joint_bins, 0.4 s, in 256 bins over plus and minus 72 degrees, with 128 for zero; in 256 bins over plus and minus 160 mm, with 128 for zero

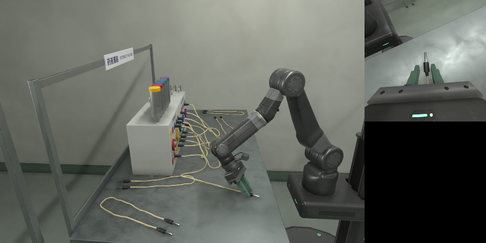R joints -23 40 84 25 84 -143, 417 191 18, -55 23 -80, 38 92 0, 30. Torso joints 341. Base. Camera 547 1106 686, 14 -92 -36, -99 -13 -5

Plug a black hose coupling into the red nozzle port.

129 130 126 129 132 127 0 128 128 128 128
